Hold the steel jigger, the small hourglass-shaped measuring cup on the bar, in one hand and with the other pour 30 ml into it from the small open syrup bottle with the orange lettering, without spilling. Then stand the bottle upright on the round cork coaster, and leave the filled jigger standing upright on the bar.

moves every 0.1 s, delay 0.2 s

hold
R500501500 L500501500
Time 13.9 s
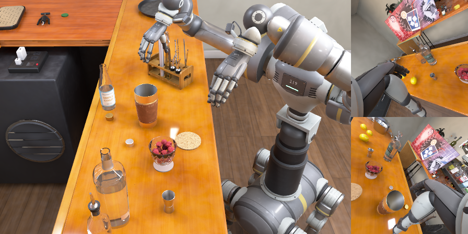C539 R485653534500600500429500429080t513490603i518589604m503590605r489590602l476588586e520658609 L533628440500600500571500571080t513510603i518411604m503411605r489410602l476412586e618615427

hold
Re502496502 L500501499e502497501
Re504493504 Le503494502
R500500500e504493504 Le504493502
R500502500e504494504 L500502500e503493502
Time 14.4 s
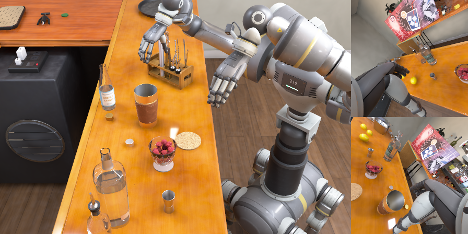C539 R484653534500600500429500429080t513490603i518589604m503590605r489590602l476588586e521658609 L533628440500600500571500571080t513510603i518411604m503411605r489410602l476412586e618614427

Re504493504 Le504492502
Re504492505 Le505490502
Re504492504 Le504490502
Re504494503 Le504490501
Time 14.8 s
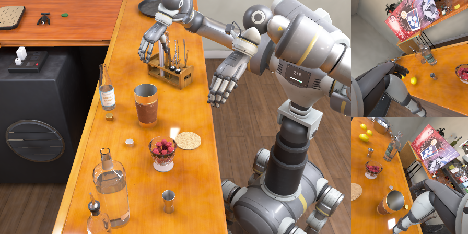C539 R484653534500600500429500429080t513490603i518589604m503590605r489590602l476588586e523654611 L533628440500600500571500571080t513510603i518411604m503411605r489410602l476412586e620610428

Re503495503 Le504489501
Re503496502 Le503489500
Re503498501 Le503489500
Re502498500 L500500501e503488500
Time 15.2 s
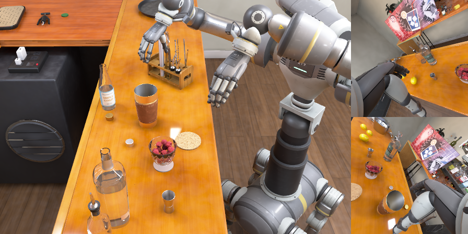C539 R485653534500600500429500429080t513490603i518589604m503590605r489590602l476588586e524651613 L533628440500600500571500571080t513510603i518411604m503411605r489410602l476412586e622606429

R500501500e502499500 Le502489499
Re503500499 Le502489498
R500499500e503500498 Le502488497
Re503500498 Le502487497
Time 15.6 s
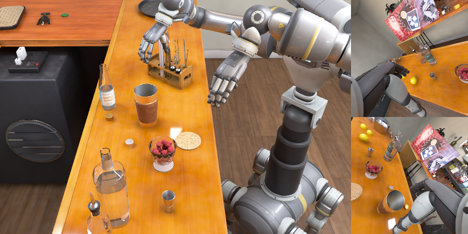C539 R485653534500600500429500429080t513490603i518589604m503590605r489590602l476588586e525650613 L533628440500600500571500571080t513510603i518411604m503411605r489410602l476412586e623601429

Re504500498 L500500500e501488496
Re504500498 L500499500e500488495
Re504500498 Le500490496
Re503500499 Le500493497
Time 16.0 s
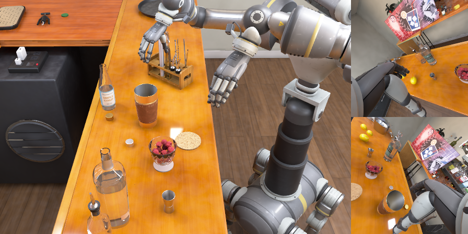C539 R485653534500600500429500429080t513490603i518589604m503590605r489590602l476588586e527650612 L533628440500600500571500571080t513510603i518411604m503411605r489410602l476412586e624595427

hold
R500499500e501499499 Le500497498
hold
hold
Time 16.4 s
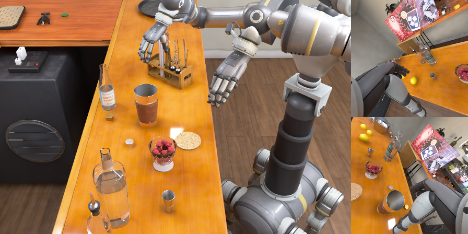C539 R485653534500600500429500429080t513490603i518589604m503590605r489590602l476588586e528651612 L533628440500600500571500571080t513510603i518411604m503411605r489410602l476412586e624592426

hold
hold
hold
Lr500501500
Li501500500m501500500r500517501l501507503
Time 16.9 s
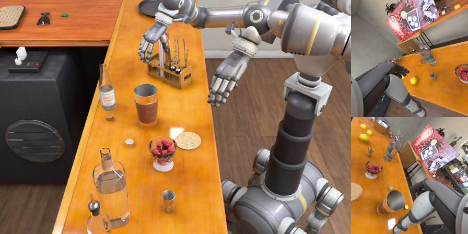C539 R485653534500600500429500429080t513490603i518589604m503590605r489590602l476588586e528650612 L533628440500600500571500571080t513510603i518411604m503411605r489410602l476412586e624592425

Li502500500r501544490l503531505
Lm502500500r502554465l506551489
Lr502539456l505547465
Ll504525460
Ll501504474
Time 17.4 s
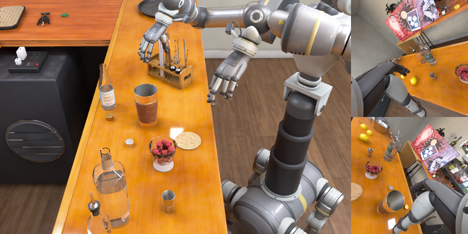C539 R485653534500600500429500429080t513490603i518589604m503590605r489590602l476588586e528650612 L533628440500600500571500571080t513510603i519411604m505411605r491461583l478454586e624592425

Ll500499491
Lr500499496l500500497
R503498503 L500500499501499502500
R506496506 L500501499502498504500l500500499
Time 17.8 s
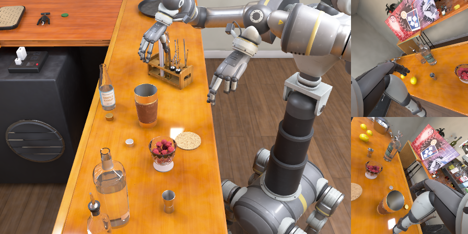C539 R485653534500600500429500429080t513490603i518589604m503590605r489590602l476588586e528650612 L533628440500600500571500571080t513511603i520411604m505411605r492467559l482467551e624592425

R508495509498503500500 L501502498503497505500
R509495511495506501500 L500503498504497506500
R508496512493509502500 L499505497504497506500
R506498512491511502500 L499507496504496506500
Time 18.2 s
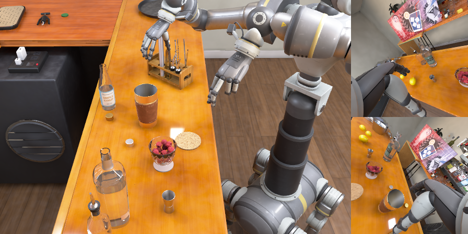C539 R487651537500600498427498432080t513490603i518589604m503590605r489590602l476588586e530653612 L533629439494600503568502573080t513511603i520411604m505411605r492466556l482467550e625593424

R505499513490512502500 L498509496504496506500
R505500513490513502500 L498511495504497507500
R503503513490514502500 L497512494504497507500
R502504513490513502500 L497513493505496507500
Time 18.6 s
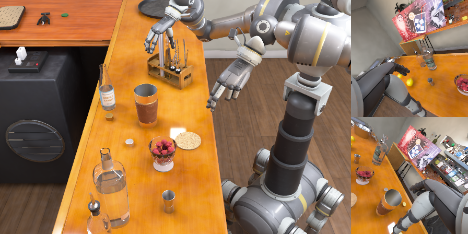C539 R490650542495599484417487446080t513490603i518589604m503590605r489590602l476588586e535665611 L532632438484598509564503577080t513511603i520411604m505411605r492466556l482467550e628596421

R501505513490513502500 L497515492505496506500
R499506513490513502500 L496516492504496506500e504510495
R498508513490513502500 L495517492504496507500
R497509513490513503500 L495518492504496507500
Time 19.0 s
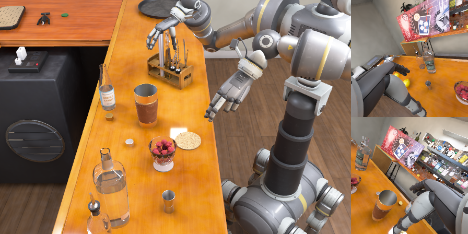C539 R490652548487595471408477467080t513490603i518589604m503590605r489590602l476588586e543677609 L531638435474595515559504580080t513511603i520411604m505411605r492466556l482467550e630602418

R496510512490513503500 L495519492504497507500
R495511511489513502500 L495520491504497507500
R494512511489514502500 L495521491504496507500
R493513511490514502500 L494521491504496506500
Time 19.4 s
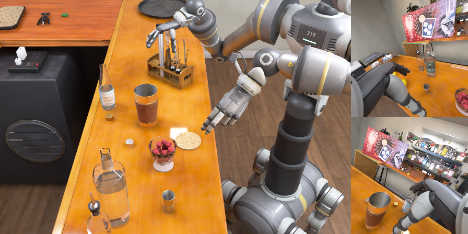C539 R488655553477588460405470490080t513490603i518589604m503590605r489590602l476588586e553687605 L528646432463591519554505584080t513511603i520411604m505411605r492466556l482467550e632608416

R492514510490513502500 L493522491504496506500e501516497
R491514510490513502500 L493523491504496507500e502516497
R491515509490513503500 L493523491504496507500
R490516508490513503500 L493523490504496507500
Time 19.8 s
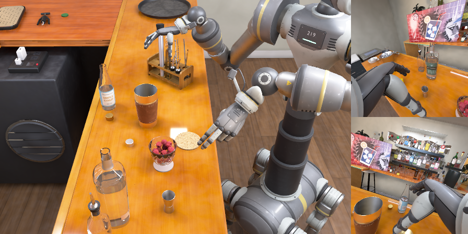C539 R485661557465580452406468514080t513490603i518589604m503590605r489590602l476588586e563696598 L525655428453586522549505587080t513511603i520411604m505411605r492466556l482467550e633616414

R488517508489513502500 L493523490504497507500
R487517508489513502500 L493524491505497507500
R487518507490514502500 L492524491505496507500
R486518506490514502500e512509480 L492524492504496506500
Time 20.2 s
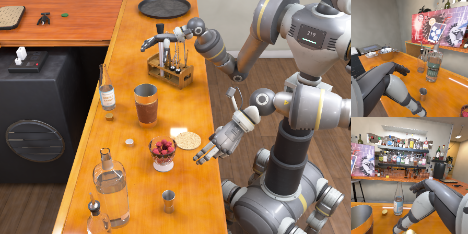C539 R480668561452571448413469538080t513490603i518589604m503590605r489590602l476588586e572703588 L521665424443579524544504590080t513511603i520411604m505411605r492466556l482467550e633625413

R486518505490513503500e511506488 L492524492504496506500e497519502
R485519505490513503500e510505488 L492523493504496507500e498520503
R484519504489513502500e507504485 L492523494504496507500e498523504
R484519502489513502500e504503483 L492523493504496507500e497524505
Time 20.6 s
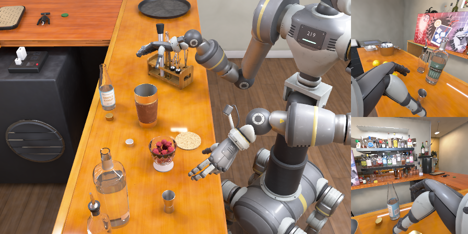C539 R473675564439560449424473559080t513490603i518589604m503590605r489590602l476588586e577707579 L518676420435571526538501592080t513511603i520411604m505411605r492466556l482467550e632634414

R482520501490513502500e501502486 L491524493504496507500e496525507
R479522500492512502500e496501492 L490526494505496508500e495528509
R473526499495507502500e490498507 L487530495506495510500e494534513
R467530497e483494518 L486533495506494511500e492538517
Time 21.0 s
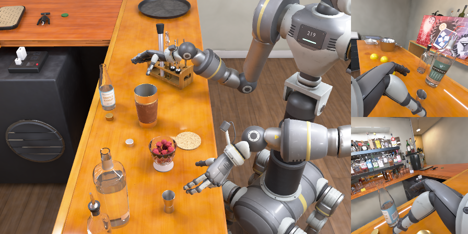C539 R465684565428551453438482576080t513490603i518589604m503590605r489590602l476588586e579708573 L513686417426562526532499595080t513511603i520411604m505411605r492466556l482467550e631645416

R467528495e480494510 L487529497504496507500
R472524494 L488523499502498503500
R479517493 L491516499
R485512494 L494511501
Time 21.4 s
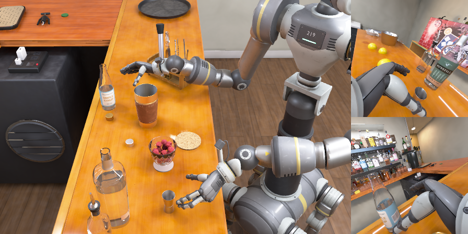C539 R451696563425548455441483579080t513490603i518589604m503590605r489590602l476588586e573707576 L507698416417550525527496596080t513511603i520411604m505411605r492466556l482467550e627659422

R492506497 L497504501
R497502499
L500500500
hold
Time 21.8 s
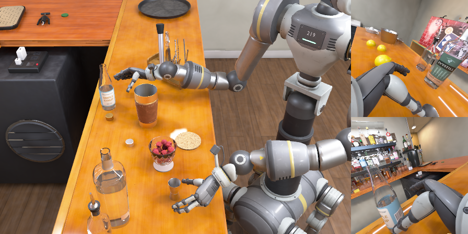C539 R446700561425548455441483579080t513490603i518589604m503590605r489590602l476588586e568706573 L505702416417550525526495596080t513511603i520411604m505411605r492466556l482467550e624662426

L500500501
L502500506
L504500511
L506500516
L506499520
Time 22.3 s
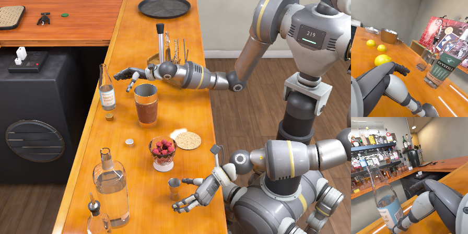C539 R446700561425548455441483579080t513490603i518589604m503590605r489590602l476588586e568706573 L505702417417550525526495596080t513511603i520411604m505411605r492466556l482467550e624663426

L505500519
L504500514e502500499
L503500508e501499499
hold
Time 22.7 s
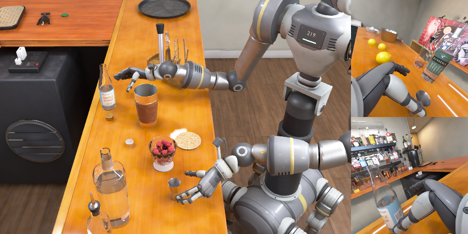C539 R446700561425548455441483579080t513490603i518589604m503590605r489590602l476588586e568706573 L508702425417550525526495596080t513511603i520411604m505411605r492466556l482467550e627665426

L500500500
hold
R499500500 L499500500t500498500i500504501m500502500
R496502497 L498503501t500495501i500508501m500505500
R491503494 L496507502
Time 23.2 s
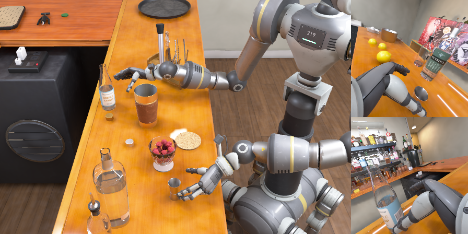C539 R446700561425548455441483579080t513490603i518589604m503590605r489590602l476588586e568706573 L508702426417550525526495596080t513511603i520411604m505411605r492466556l482467550e627665426

R485506490 L494511504t500494501i500505500m500505500
R480507488 L492512505t500493501i500505500m500505500
R478507487 L491513505t500494500i500505500m500505500
R478506486 L490513505t500495500i500505500m500505500e492513514
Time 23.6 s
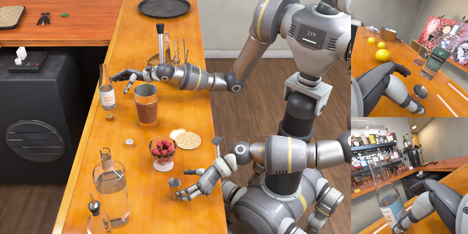C539 R442702558425548455441483579080t513490603i518589604m503590605r489590602l476588586e564705570 L507705427417550525526495596075t513506604i520419605m505415605r492466556l482467550e625667428

R479505486 L490512504t500496500i500505500m500505500e492513514
R480505487 L491510503t500495500i500505500m500505500
R484503490 L493507503t500495500i500505500m500505500
R490502494 L495505502t500496500i500505500m500505500
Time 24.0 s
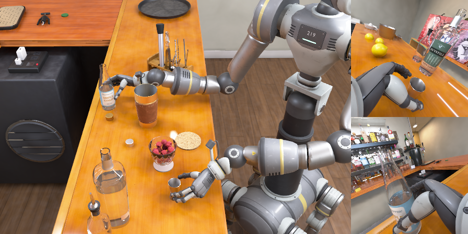C539 R432705553425548455441483579080t513490603i518589604m503590605r489590602l476588586e556702563 L503710430417550525526495596063t513499605i520425605m505422605r492466556l482467550e622672433

R495501497 L498502501t500496500i500505500m500505500
Lt500496500i500505500m500505500
Lt500496500i500505500m500505500
Lt500496500i500505500m500505500
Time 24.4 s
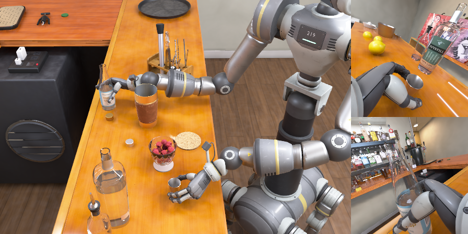C539 R427706550425548455441483579080t513490603i518589604m503590605r489590602l476588586e552700559 L500713430417550525526495596052t513494605i519431605m505428605r492466556l482467550e619673436

Lt500496500i500505500m500505500
Lt500496500i500505500m500505500
Rt500502501m500498500r500498500l500499501 Lt500496500i500505500m500505500
Rt500505501m500495500r500495500l500497502 Lt500496500i500505500m500505500
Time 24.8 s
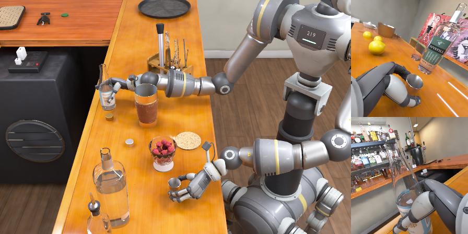C539 R427706549425548455441483579080t513490603i518589604m503590605r489590602l476588586e551700559 L500713430417550525526495596041t513489605i519437605m505434605r492466556l482467550e619673436

Rt500504501 Lt500496500i500505500m500505500
Rt500504501m500495500r500495500l500497502 Lt500495500i500505500m500505500
Rt500506500m500495500r500495500l500497502 Lt500495500i500505500m500505500
Rm500495500r500495500l500496502 Lt500500499i501500500m500505500
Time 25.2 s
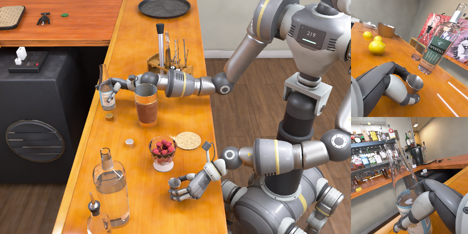C539 R427706549425548455441483579080t513494604i518589604m503586605r490586602l476586587e552700559 L500713430417550525526495596031t513485605i520443605m505440605r492466556l482467550e619673436

Rm500495500r500495500l500496502 Lt500502500i500499500m500505500
Rt500504500m500495500r500495500l500496502 Lt500502500m500505500
Rt500505500m500495500r500495500l501496502 Lm500505500
Rt500506500m500495500r500495500l501496502 Lt500496499i500502499m500501499
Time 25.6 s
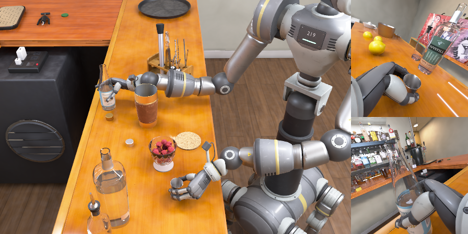C539 R427706549425548455441483579073t513499604i518589604m503580605r490580602l476581589e552700559 L500713430417550525526495596025t513483604i520445606m505445605r492466556l482467550e619673436

Rt500505500m500495500r500495500l500496501 Lt501490499i500505499m500502499r500500499l500500499
Rt500505500m500495500r500495500l500496501 Lt501485497i499507498m500504497r500500497l500500498
Rt500499500m500495500r500495500l500495500 Lm500507497l501500498
Rt500499500m500495500r500495500l500498499 Lt500489498i499506499m500506498l501500498
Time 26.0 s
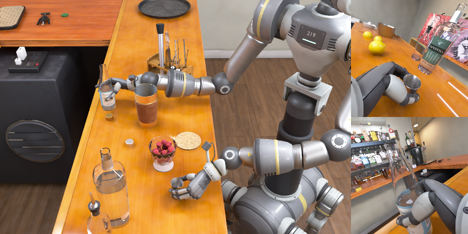C539 R427706549425548455441483579065t513504604i518589604m503574605r490574602l477575592e552700559 L500713430417550525526495596023t513482604i520447605m505447605r492466555l482467550e619673436

Rm500495500r500495500 Lm500505499r500500498l501500498
Rm500495500r500495500 Li500504499r500500498
Rm500495500r500498500l499498499 Lt501493498i500505499m499505499r500500498l500500498
Rm500495500r500501500l500495500 Lt501492498r500500498l500500498
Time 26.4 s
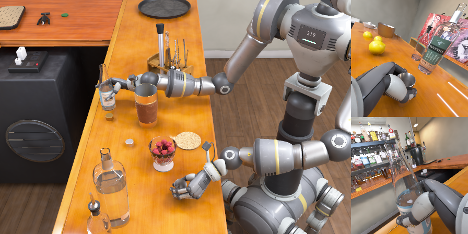C539 R427706549425548454441483579062t513504604i518590604m504568605r490568602l478569592e552700559 L500713430417550525526495596008t513472603i519452604m505452604r492466552l483467547e619673436

Rm500495500r500501500l500494500 Lr500500498
Rt500511500i500495502m500498499r500505500l500506500 Lt501492498i499505499m500503499r500500498l500499498
Rt501528497i500486503m500495498
Rt503541491i499479504m500491497
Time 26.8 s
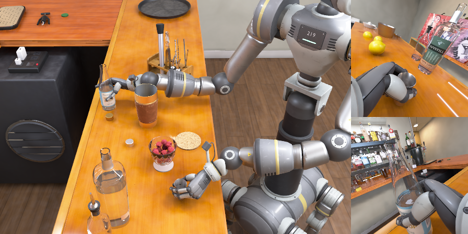C539 R427706549425548455441483579061t513503604i518589604m504564606r490568602l477566592e552700559 L500713430417550525526495596005t513472603i519453604m505455604r492466550l482467545e619673436

Rt503540489i500482503m500488496r500498500 Lt501491497i499505498r500499499l500499499
Rt502540487i500485502m500483495r500495499l500499500
Rt502540487l500497500
Rr500495499
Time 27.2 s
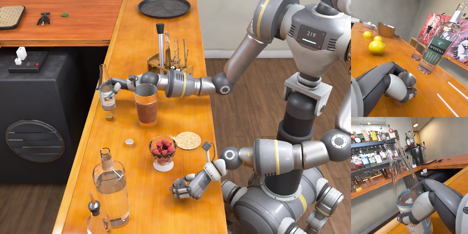C539 R427706549425548454441484579050t514509605i517579607m503565605r490571602l477573592e552700559 L500713430417550525526495596005t513472603i519453604m505455604r492466548l482466544e619673436

Ri500489501r500497500 L500500500t501492498r499499499
Lt501494499i500503500r500499499
Lt500498500i500501500m500501500r501500500
Lt500501500i500500499m500499500r500501501
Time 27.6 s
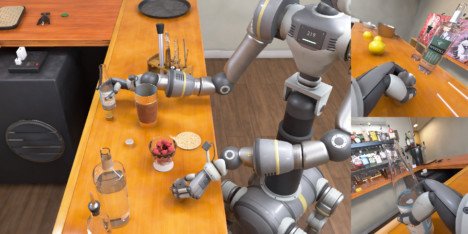C539 R427706549425548454441483579049t513509604i517577607m503564605r489567602l477570592e552700559 L500713430417550525526495596004t513471603i519454604m505456604r492465548l482465543e619673436

Li500500499
Li500499500m500498500
Lt500501500m500498500
Lt500503500i500496500m500496500
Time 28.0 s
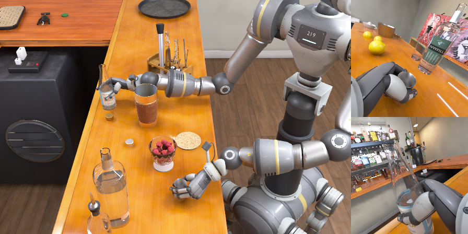C539 R427706549425548455441483579048t513509604i517576607m503564605r489568602l477570592e552700559 L500713430417550525526495596007t513473603i519453604m505455604r492465548l482465543e619673436

Lt500509500i500489500m500490500r500500502l500501502
Lt500514501i500485501m500485501r500501503l500502504
Lt500515501i500485501m500483501l500501504
Rt501540488i500492501 Lt500514501i500487501m500484501r500499504
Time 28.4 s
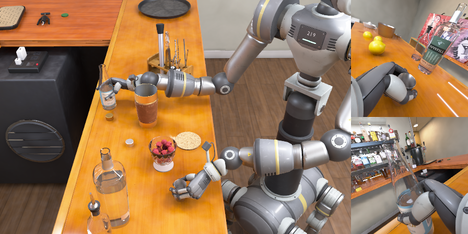C539 R427706549425548455441483579048t513509604i517576607m503564605r489568602l477570592e552700559 L500713430417550525526495596014t512476603i519449604m505450604r492466548l482466543e619673436

Li500490500m500489500r500499503
Lm500493500r500500503l500500501
Lt500501500r500501503l500500501
Lt500499500r500500502l500500501
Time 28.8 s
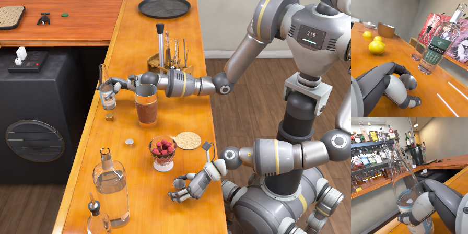C539 R427705549425548455441483579049t513509604i517577607m503564605r489568602l477570592e552700559 L500713430417550525526495596049t512493604i519431605m505431605r492466553l482467547e619673436

Lr500500501l501501502
hold
Ll501500501
Ll500500501
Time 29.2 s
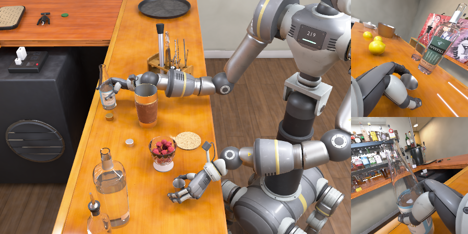C539 R427705549425548454441483579049t512509604i517577607m503565605r489568602l477570592e552700559 L500713430417550525526495596053t512493604i519428605m505428605r492466555l482467549e619673436

hold
hold
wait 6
L502500499
L505500499
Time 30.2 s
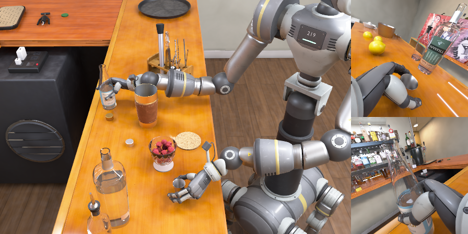C539 R427705549425548455441483579049t512509604i517577607m503565605r489568602l477570592e552700559 L501713430417550525526495596052t512493604i519428605m505428605r492466555l482467550e619673436

Rt503540488i500493501m501484496 L509501498
L511501498
L509500498
L506500499
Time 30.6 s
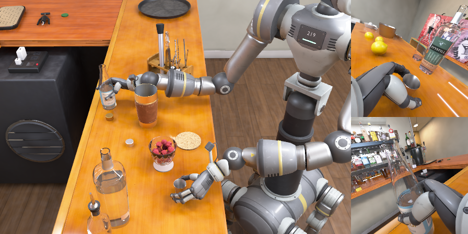C539 R427705549425548455441483579049t512509604i517578607m503565605r489568602l477570592e552700559 L503713430417550525526495596052t512493604i519428605m505428605r492466555l482467550e621673435

hold
hold
Lt500499500i500501500
Lt500496500i500504500m500504500
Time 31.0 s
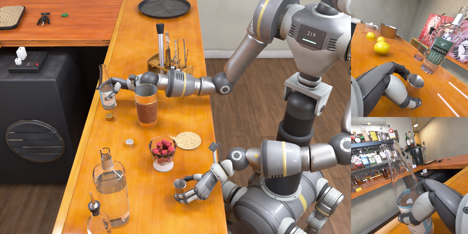C539 R427705549425548455441483579049t512509604i517578607m503565605r489568602l477570592e552700559 L506713430417550525526495596052t512493604i519428605m505428605r492466555l482467550e624674433

Lt500494500i500505500m500505500
Li500505500
Lt500495500i500505500m500505500
Lt500496500i500505500m500505500
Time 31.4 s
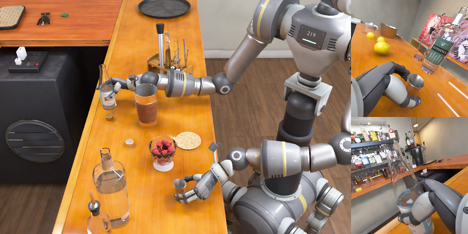C539 R427705549425548455441483579049t512509604i517578607m503565606r489568602l477570592e552700559 L506713430417550525526495596045t512489604i519432605m505431605r492466555l482467550e624674433

Lt500496500i500505500
Lt500496500i500504500m500504500
Lt500496500i500504500m500504500
Lt500496500i500504500m500504500
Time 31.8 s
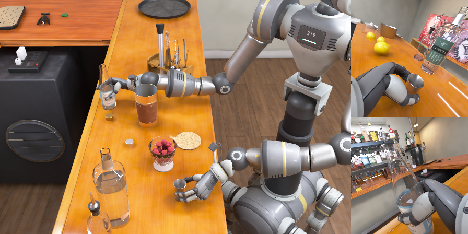C539 R427705549425548455441483579049t512509604i517578607m503565606r489568602l477570592e552700559 L506713430417550525526495596035t513485604i519438605m505437605r492466555l482467550e624674433

Lt500496500i500504500m500504500
Lt500501500i500499500m500504500
Lm500504500
Lt500498500i500501500m501500500
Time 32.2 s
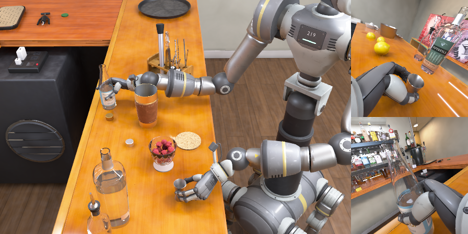C539 R427705549425548455441483579049t512509604i517578607m503565606r489568602l477570592e552700559 L506713430417550525526495596028t512482605i520441605m505441605r492466555l482467550e624674433

Lt501491498i500505499m500501499r500500499l500500499
Lt501485497i500507499m500503499r500500497l501500498
Lt501485497i500507499m499506498
Lt501487497l501500498
Li499508498m500507497r500500498l501500498
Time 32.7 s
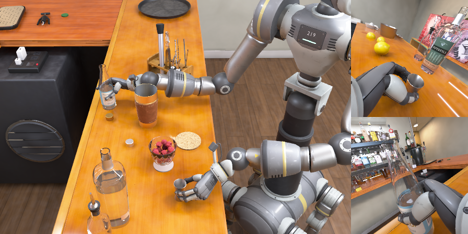C539 R427705549425548455441483579049t512509604i517578607m503565606r489568602l477570592e552700559 L506713430417550525526495596026t513480604i520441605m505442605r492466554l482467549e624674433

Lm500507498r500500498
Lr500500498l500500498
hold
R500497500 Lm500506498r500500498l500500498
